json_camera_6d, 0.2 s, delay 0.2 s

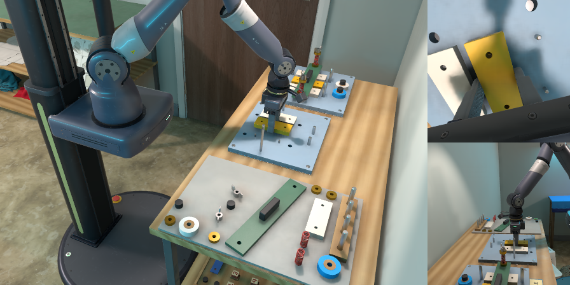R 197 -59 1230, -1 79 62, -41 56 -72, 45. Base. Camera 1531, 1 -79 -62
{"arm": {"position": [0.197, -0.059, 1.230], "rotation": [0.911, 0.259, -0.320, -0.411, 0.560, -0.719], "gripper": 0.045}, "base": [0.000, 0.000, 0.000]}

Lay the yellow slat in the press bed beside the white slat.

{"arm": {"position": [0.197, -0.054, 1.234], "rotation": [0.911, 0.259, -0.320, -0.412, 0.560, -0.719], "gripper": 0.035}, "base": [0.000, 0.000, 0.001]}
